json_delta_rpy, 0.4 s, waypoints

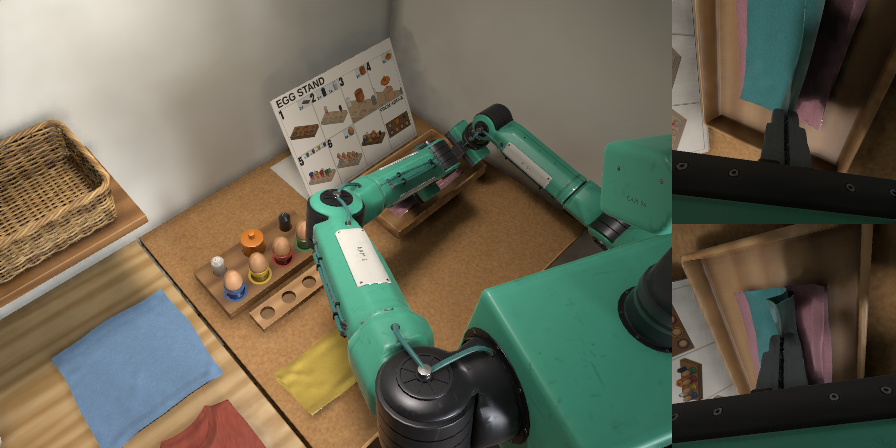R 778 -224 69, 39 18 -91, -84 -35 -42, 2. L 708 -48 62, 38 18 -91, -84 -34 -42, 2. Base. Camera -76 412 1070, 58 -21 -79, -33 -94 1

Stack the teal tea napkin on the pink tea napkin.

{"right": {"position": {"x": -12.7, "y": -6.1, "z": -20.0}, "rotation": {"roll": 0.0, "pitch": 0.1, "yaw": 0.0}, "grip": 0.00}, "left": {"position": {"x": -12.1, "y": -4.2, "z": -20.0}, "rotation": {"roll": -0.2, "pitch": 0.7, "yaw": 0.1}, "grip": 0.00}}
